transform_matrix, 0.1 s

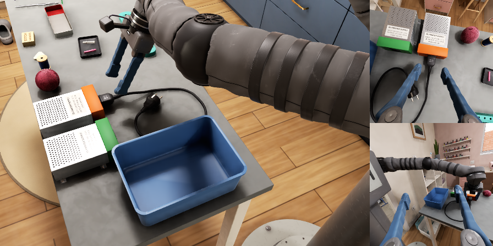R 414 -136 332, 1 100 -7, 100 -1 0, 124. L 709 143 80, 23 40 -89, 86 -51 0, 56. Camera 220 614 695, 33 -56 -76, -84 -55 4
right matrix: 0.002 1.000 0.014 0.414 0.069 -0.014 0.998 -0.136 0.998 -0.001 -0.069 0.332; gripper: 0.124
left matrix: 0.459 0.857 0.233 0.709 0.761 -0.515 0.395 0.143 0.459 -0.004 -0.889 0.080; gripper: 0.056

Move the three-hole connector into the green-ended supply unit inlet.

right matrix: 0.002 1.000 0.014 0.413 0.068 -0.015 0.998 -0.136 0.998 -0.001 -0.068 0.332
left matrix: 0.459 0.856 0.238 0.709 0.761 -0.517 0.392 0.144 0.458 0.001 -0.889 0.076
